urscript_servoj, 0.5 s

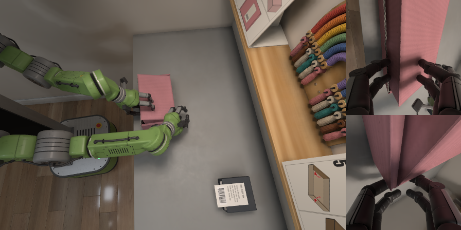R joints 4 34 24 32 62 -75 -82, 764 -101 68, 48 55 -68, -15 82 56, 10, tips 19 -13 146, 18 13 146, -18 13 147, -18 -13 146. L joints -31 10 44 61 24 -112 -116, 602 -53 102, 44 -1 -90, 90 -1 44, 54, tips 19 37 146, 18 -33 146, -18 -34 146, -18 37 146. Torso joints 645. Base. Camera 695 -366 799, 3 35 -94, 99 -16 -2
servoj([0.0733, 0.5987, 0.4204, 0.5582, 1.0794, -1.3172, -1.4300]) # right
rq_move(235) # right
set_thumb([0.019, -0.013, 0.146]) # right
set_index([0.018, 0.013, 0.146]) # right
set_middle([-0.018, 0.013, 0.147]) # right
set_ring([-0.018, -0.013, 0.146]) # right
servoj([-0.5434, 0.1787, 0.7604, 1.0586, 0.4129, -1.9493, -2.0221]) # left
rq_move(146) # left
set_thumb([0.019, 0.037, 0.146]) # left
set_index([0.018, -0.033, 0.146]) # left
set_middle([-0.018, -0.034, 0.146]) # left
set_ring([-0.018, 0.037, 0.146]) # left
set_torso([0.645])
set_base([0.000, 0.000, 0.0000])

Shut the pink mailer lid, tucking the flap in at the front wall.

servoj([0.0730, 0.5942, 0.4236, 0.5607, 1.0783, -1.3171, -1.4267]) # right
rq_move(236) # right
set_thumb([0.018, -0.013, 0.146]) # right
servoj([-0.4752, 0.4602, 0.7263, 0.6728, 0.7365, -2.2127, -1.9001]) # left
rq_move(133) # left
set_thumb([0.019, 0.039, 0.146]) # left
set_index([0.018, -0.038, 0.147]) # left
set_middle([-0.018, -0.038, 0.147]) # left
set_ring([-0.018, 0.039, 0.146]) # left
